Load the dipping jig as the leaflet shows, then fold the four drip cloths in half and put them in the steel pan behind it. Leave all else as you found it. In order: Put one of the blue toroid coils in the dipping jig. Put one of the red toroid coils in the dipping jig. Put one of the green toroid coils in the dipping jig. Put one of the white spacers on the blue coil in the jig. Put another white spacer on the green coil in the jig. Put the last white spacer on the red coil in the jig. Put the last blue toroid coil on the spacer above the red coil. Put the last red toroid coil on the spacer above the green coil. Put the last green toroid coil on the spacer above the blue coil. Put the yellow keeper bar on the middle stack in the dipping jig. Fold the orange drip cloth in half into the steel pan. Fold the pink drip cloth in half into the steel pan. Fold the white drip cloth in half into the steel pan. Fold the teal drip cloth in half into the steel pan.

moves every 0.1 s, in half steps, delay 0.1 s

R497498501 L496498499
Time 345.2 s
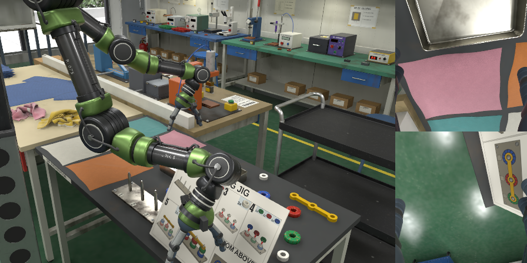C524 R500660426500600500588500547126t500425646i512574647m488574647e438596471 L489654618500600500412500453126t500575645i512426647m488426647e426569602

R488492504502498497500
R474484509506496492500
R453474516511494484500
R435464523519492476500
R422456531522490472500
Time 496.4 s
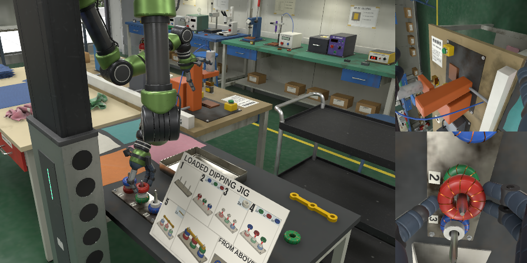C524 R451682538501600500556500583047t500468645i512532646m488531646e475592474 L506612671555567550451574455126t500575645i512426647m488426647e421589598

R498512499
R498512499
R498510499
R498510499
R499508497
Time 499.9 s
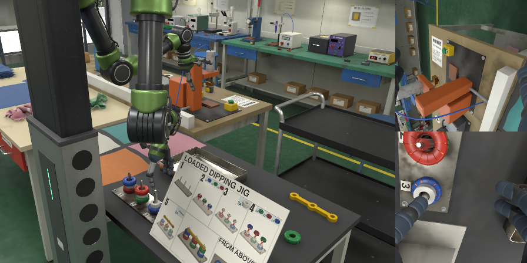C524 R471673538502600508549492587076t500453645i512546646m488546647e468590467 L506611671555567550451574455126t500575645i512426647m488426647e421589598

R620520488500482493500
R619518483499482494500
R620516478498482496500
R619512473495482497500
R619508465495484497500
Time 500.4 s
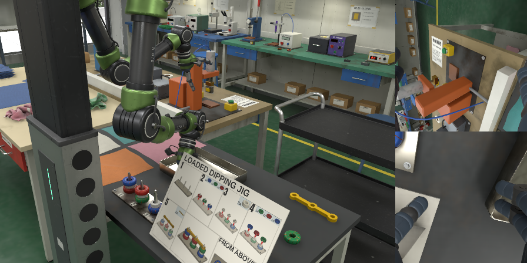C524 R495677535504600509538491592076t500453645i512546646m488546647e460591474 L506612671555567550451574455126t500575645i512426647m488426647e421589598

R617502461494484498500
R616498456496484499500
R613494452494484501500
R610490447494486501500
R607488443494486501500
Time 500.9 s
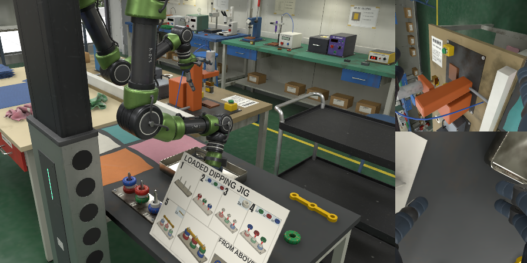C524 R519677527502600506527494596076t500453645i512546646m488546647e460593486 L506612671555567550451574455126t500575645i512426647m488426647e421589598

R605486439494486501500
R605484436494484501500
R603484435494484501500
R603484432494482501500
R603488432494482501500
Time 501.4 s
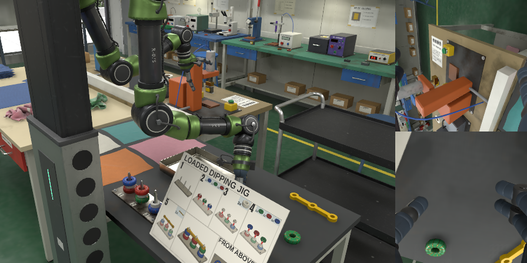C524 R541674514500600503518497598076t500453645i512546646m488546647e467594494 L506612671555567550451574455126t500575645i512426647m488426647e421589598

R604492431494482501500
R604502431494482501500
R601512431494482501500
R597526433496482499500
R593538436497484498500
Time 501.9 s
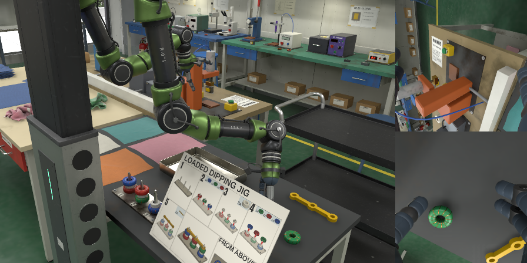C524 R562674500498600500505500600076t500453645i512546646m488546647e482594498 L506612671555567550451574455126t500575645i512426647m488426647e421589598

R589550438498484496500
R581558442499484497500
R565556452499486497500
R545548463502490497500
R525530478
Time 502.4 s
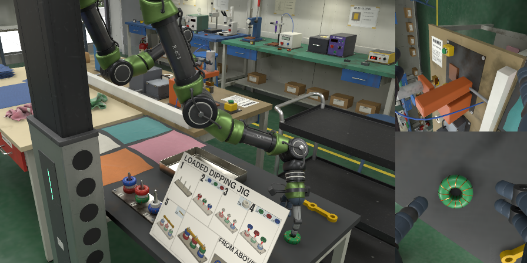C524 R579685488498600499494501600076t500453645i512546646m488546647e501589499 L506611670555567550451574455126t500575645i512426647m488426647e421589598

hold
hold
hold
hold
hold
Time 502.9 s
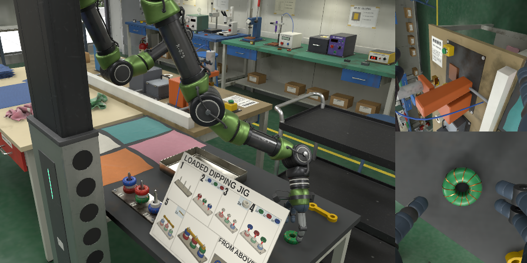C524 R581688486500600500493500600076t500453645i512546646m488546647e506588498 L506611670555567550451574455126t500575645i512426647m488426647e421589598

R497500501
R497506501
R497510501
R497512501
R497512501
R500512500
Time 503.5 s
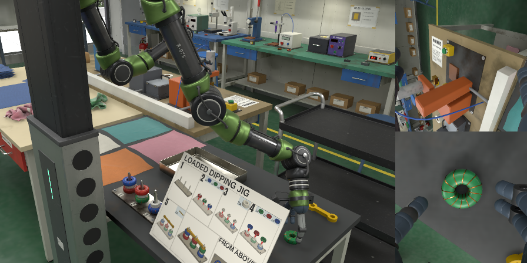C524 R581690486499600500493500600076t500453645i512546646m488546647e507587498 L506611670555567550451574455126t500575645i512426647m488426647e421589598

R497514501
R497514501
R497514501
R497512501498500499500
R497512501
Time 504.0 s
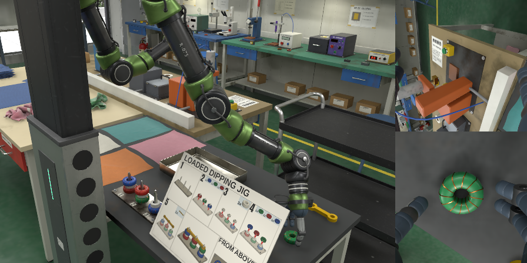C524 R581693487500600500493500600076t500453645i512546646m488546647e511586499 L506611670555567550451574455126t500575645i512426647m488426647e421589598

R497512501
R497510501
hold
hold
hold
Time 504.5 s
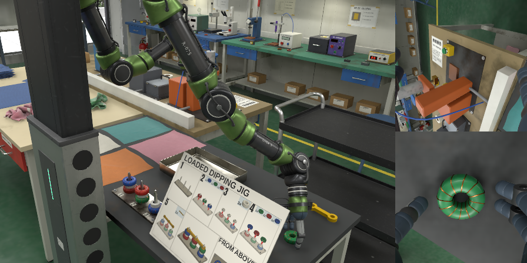C524 R581696487500600499493501600076t500453645i512546646m488546647e514584499 L506611670555567550451574455126t500575645i512426647m488426647e421589598

hold
hold
hold
R496496499
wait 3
Rt500504500i500496500m500496500
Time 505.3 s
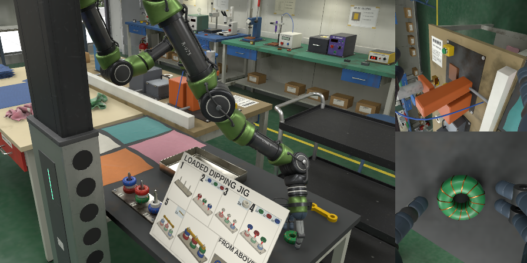C524 R581695487500600499493501600076t500453645i512546646m488546647e513584499 L506611670555567550451574455126t500575645i512426647m488426647e421589598

Rt500505500i500495500m500495500
Rt500505500i500495500m500495500
Rt500505500i500495500m500495500
Rt500505500i500495500m500495500
Rt500505500i500495500m500495500
Rt500505500i500495500m500495500
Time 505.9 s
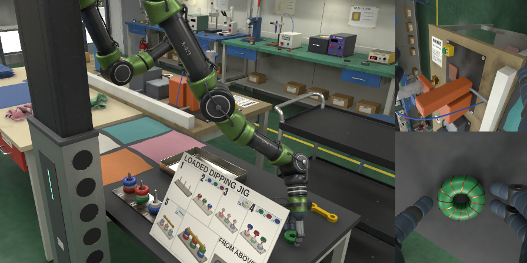C524 R581695487500600499493501600063t500460645i512539646m488539647e513584499 L506611670555567550451574455126t500575645i512426647m488426647e421589598

Rt500505500i500495500m500495500
Rt500505500i500495500m500495500
Rt500505500i500495500m500495500
Rt500501500i500495500m500495500
Rt500501500i500499500m500499500
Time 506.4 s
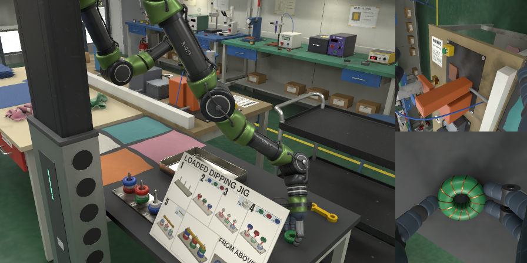C524 R581695487500600499493501600050t500466646i512532647m488533647e513584499 L506611670555567550451574455126t500575645i512426647m488426647e421589598

Rt500506499i500497499m500496499
Rt500512497i500493498m500493498
Rt500515496i500490498m500490498
hold
Rt500513497i500490498m500489498
Rm500488498
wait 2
R498476499
R496456502
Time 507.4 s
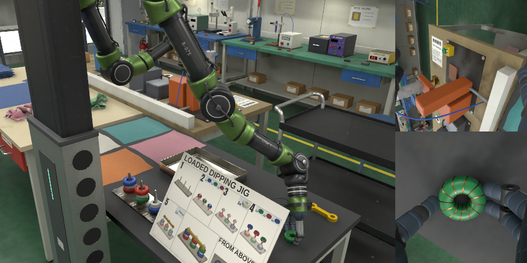C524 R581695487500600499493501600047t500468645i512532646m488532647e513584499 L506611670555567550451574455126t500575645i512426647m488426647e421589598

R481434514500504500500
R460422526500510500500
R437420542500516500500
R423428551501520498500
R413442559501520498500
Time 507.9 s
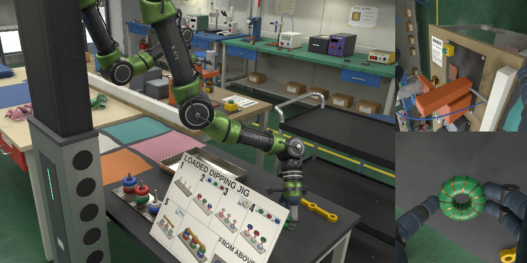C524 R575682491500600499499501600047t500468645i512532646m488532647e498590499 L506611670555567550451574455126t500575645i512426647m488426647e421589598

R407456560501520498500
R405470561502520497500
R402480561502522497500
R401490563502522497500
R400498564504522498500
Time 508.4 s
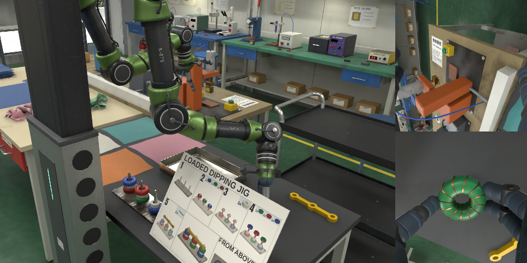C524 R556675504502600500513500599047t500468645i512532646m488532647e479594498 L506612671555567550451574455126t500575645i512426647m488426647e421589598

R401504566505520496500
R404508565505520496500
R404510565505520496500
R404512565505520496500
R401512563507518497500
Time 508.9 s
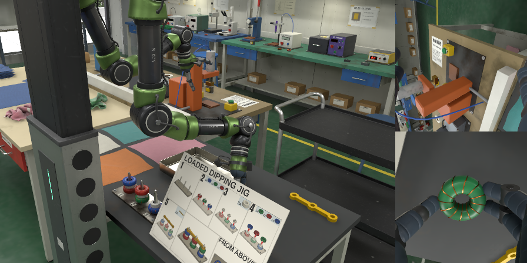C524 R536676518506600502528497596047t500468645i512532646m488532647e467594493 L506611671555567550451574455126t500575645i512426647m488426647e421589598

R399510562507518497500
R397508558507518497500
R398504553507518497500
R392500547505520496500
R389496540505520496500
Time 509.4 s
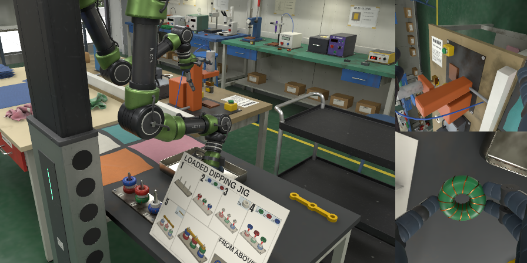C524 R515678530509600504540493591047t500468645i512532646m488532647e461593486 L506612671555567550451574455126t500575645i512426647m488426647e421589598

R386488531505520496500
R387482519505520496500
R386476506505522496500
R385474494503522499500
R388472479502520504500
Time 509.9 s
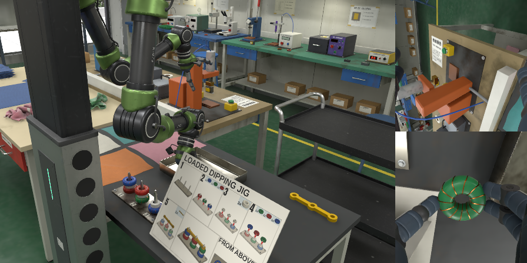C524 R492675535514599505552489584047t500468645i512532646m488532647e460591473 L506612671555567550451574455126t500575645i512426647m488426647e421589598

R390474465499520509500
R396478453498518513500
R404482446495516518500
R422488448496514519500
R439494458495510518500
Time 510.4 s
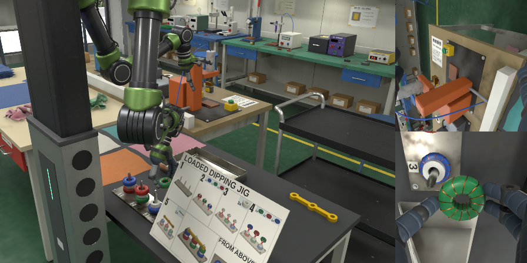C524 R471670527507600502563494577047t500468645i512532646m488532647e465587459 L506611671555567550451574455126t500575645i512426647m488426647e421589598

R462498474
hold
R492500494501502503500
hold
R498498499
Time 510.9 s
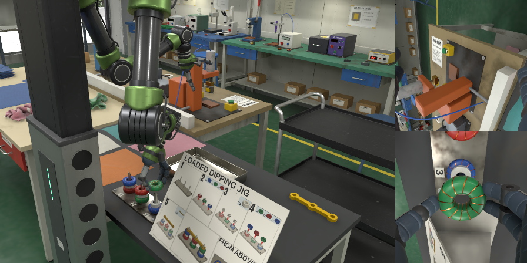C524 R465669522501600500566500575047t500468645i512532646m488532647e466585455 L506612671555567550451574455126t500575645i512426647m488426647e421589598

hold
R497500501
R497506501499500502500
R497510501
R497512501
R497514501
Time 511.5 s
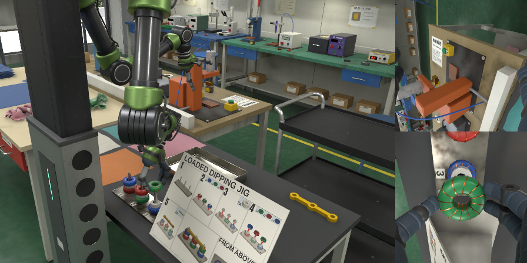C524 R464670522500600500566500575047t500468645i512532646m488532647e466585455 L506611670555567550451574455126t500575645i512426647m488426647e421589598

R498514499
R498514499
R498514499
R498514499
R498514499
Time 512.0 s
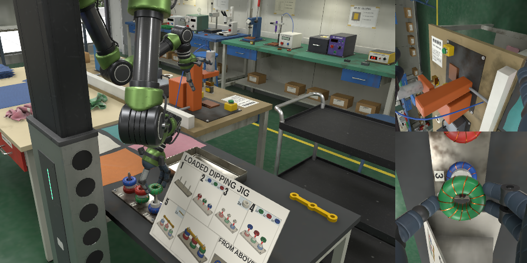C524 R464673523500600499567501575047t500468645i512532646m488532647e466586456 L506611671555567550451574455126t500575645i512426647m488426647e421589598

R498512499
R498514499
R498514499
R498514499
R498512499
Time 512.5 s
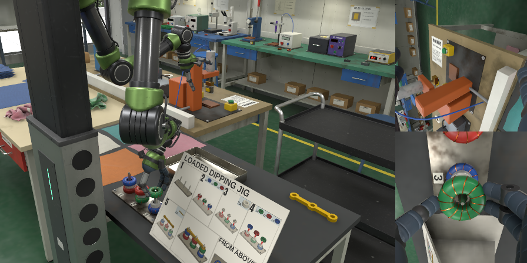C524 R464677522500600499567501575047t500468645i512532646m488532647e466586458 L506612671555567550451574455126t500575645i512426647m488426647e421589598

R498512499
R498512499
R498514499
R498514499
R498514499
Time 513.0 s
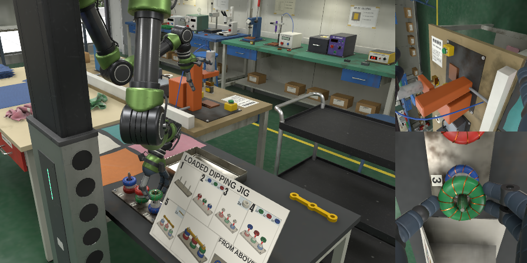C524 R464680522500600500566501575047t500468645i512532646m488532647e466587459 L506612671555567550451574455126t500575645i512426647m488426647e421589598

R498514499
R498514499
R498512499
R498512499
R498510499
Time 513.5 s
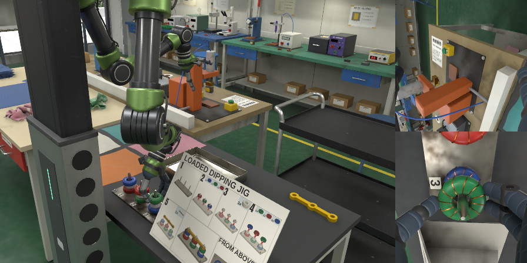C524 R464683522500600499567501575047t500468645i512532646m488532647e466587460 L506612671555567550451574455126t500575645i512426647m488426647e421589598

R498510499
R498510499
R498510499
R498498499
hold
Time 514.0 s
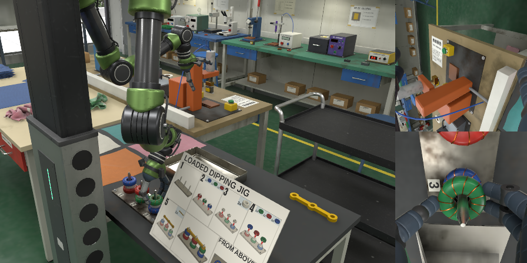C524 R464685522500600500567500575047t500468645i512531646m488532646e466588461 L506611671555567550451574455126t500575645i512426647m488426647e421589598

hold
hold
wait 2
R498500499t500510499i500491499m500489498
Rt500504499i500496499m500496499
Rt500499500i500501500m500501500
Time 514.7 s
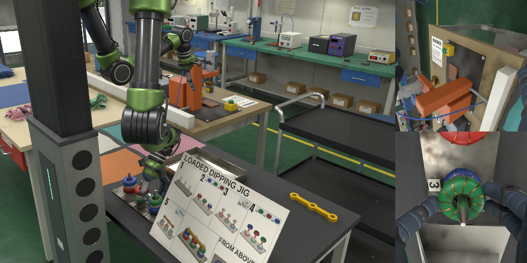C524 R464685522500600500567501575047t500468645i512531646m488532647e466588461 L506611671555567550451574455126t500575645i512426647m488426647e421589598

Rt500499500i500502500m500502500
Rt500498500i500503500m500503500
Rt500496500i500504500m500504500
Rt500489500i500510500m500510500
Rt500488500i500512500m500511500
hold
Ri500505500
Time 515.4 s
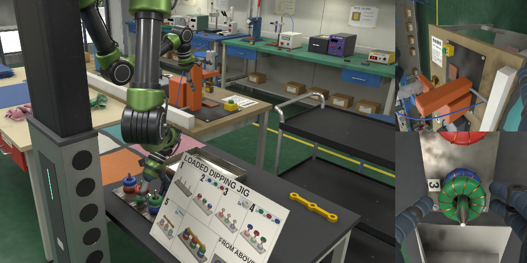C524 R464685522500600500567501575067t500457645i512541646m488542647e466588461 L506612671555567550451574455126t500575645i512426647m488426647e421589598

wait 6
R500500500
hold
hold
R498500499
hold
hold
R498478499t500506500i500495500m500493500
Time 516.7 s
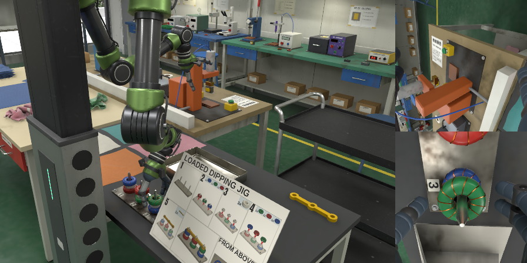C524 R464685522500600500567501575076t500453645i512546646m488546647e466588461 L506612671555567550451574455126t500575645i512426647m488426647e421589598

R500454500500502500500m500490500
R505430503501506498500t500506500i500495500m500495500
R513424509499514497500t500505500i500495500m500495500
R526440518498524496500t500505500i500495500m500497500
R538464526496534495500t500501500i500499500m500499500
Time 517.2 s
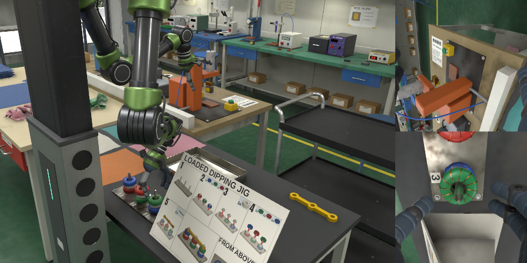C524 R466674523500600500570500572061t500460645i512540646m488538647e465586457 L506611671555567550451574455126t500575645i512426647m488426647e421589598

R548484533495542494500t500505500i500497500m500496500
R553492532495546494500t500501500m500499500
R556496531495548494500t500504500i500496500m500496500
R558496528496546495500t500499500i500499500m500501500
R559498524498546496500m500501500
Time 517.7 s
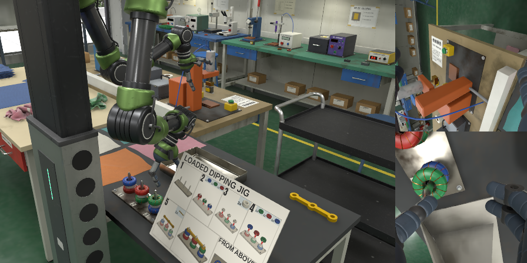C524 R476671530503600495588499547054t500464645i512536646m488535647e458588464 L506612671555567550451574455126t500575645i512426647m488426647e421589598

R560498522498546496500m500501500
R562498519499546497500
R565500518501546496500
R567500515501546496500
R569500513501546496500
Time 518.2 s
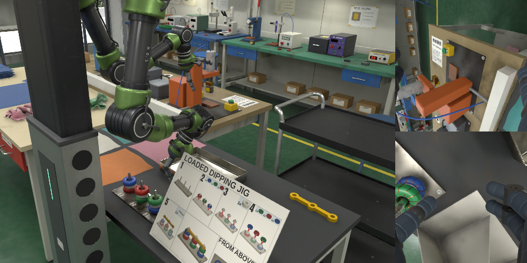C524 R489671534503600493599498516056t500463645i512536646m488536647e455591474 L506612671555567550451574455126t500575645i512426647m488426647e421589598

R568500511499546497500
R568500508501546498500
R570500504501546498500
R571498503502546497500
R572498501502546497500
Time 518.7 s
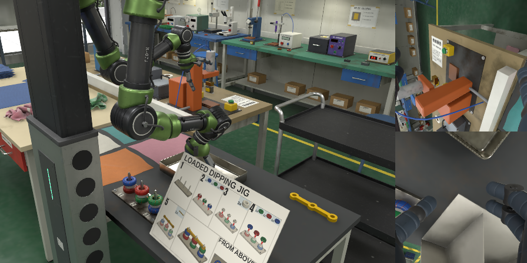C524 R504671536502600493598497483056t500463645i512536646m488536647e456592483 L506612671555567550451574455126t500575645i512426647m488426647e421589598

R572498501502546497500
R570498497501546498500
R572498498502546497500
R571500496501546498500
R574498495502546497500
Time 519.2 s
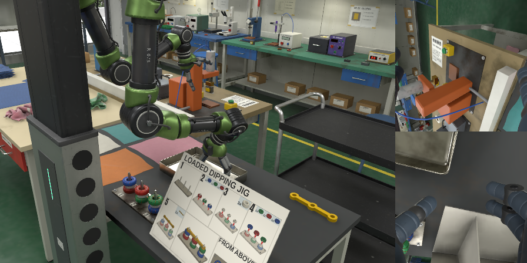C524 R519671537501600494587496451056t500463645i512536646m488536647e460594489 L506612671555567550451574455126t500575645i512426647m488426647e421589598

R572498494501546498500
R572498494502546497500
R572498494502546497500
R572498494501546496500
R574498495499546497500
